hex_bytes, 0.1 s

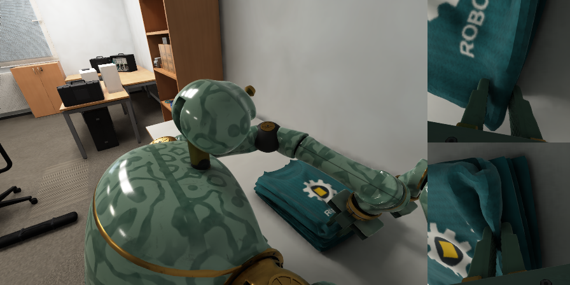R 439 538 491, -24 87 43, 42 50 -76, 8. L 309 535 413, -13 94 32, 45 34 -83, 24. Base. Camera 623, -4 48 88, 100 9 0

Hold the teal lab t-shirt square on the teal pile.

800800800800800800EEB820804808800800800C8C800800800
